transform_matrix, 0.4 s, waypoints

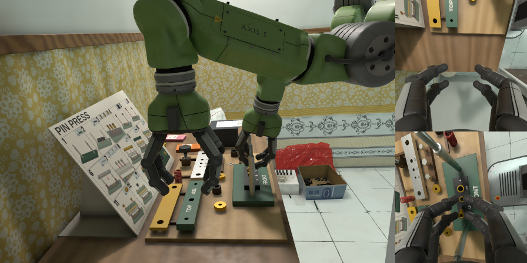R 365 14 98, 20 -25 -95, -96 13 -23, 8, tips 18 -12 147, 18 12 146, -18 13 147, -18 -13 147. L 485 322 196, 0 0 -100, -100 0 0, 50, tips 18 33 147, 18 -33 146, -18 -33 146, -18 33 146. Base. Camera 393 753 420, 14 -94 -31, -99 -12 -9
right matrix: -0.181 -0.964 0.197 0.365 -0.960 0.130 -0.246 0.014 0.212 -0.234 -0.949 0.098; gripper: 0.008; thumb: 0.018 -0.012 0.147; index: 0.018 0.012 0.146; middle: -0.018 0.013 0.147; ring: -0.018 -0.013 0.147
left matrix: 0.001 -1.000 0.000 0.485 -1.000 -0.001 0.001 0.322 -0.001 0.000 -1.000 0.196; gripper: 0.050; thumb: 0.018 0.033 0.147; index: 0.018 -0.033 0.146; middle: -0.018 -0.033 0.146; ring: -0.018 0.033 0.146
base: 0.000 0.000 0.000

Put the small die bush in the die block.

right matrix: -0.179 -0.963 0.201 0.365 -0.963 0.130 -0.235 0.013 0.200 -0.236 -0.951 0.076; index: 0.018 0.012 0.147; middle: -0.018 0.009 0.146; ring: -0.018 -0.009 0.145
left matrix: 0.001 -1.000 -0.001 0.485 -1.000 -0.001 0.001 0.322 -0.001 0.001 -1.000 0.196; thumb: 0.018 0.032 0.147
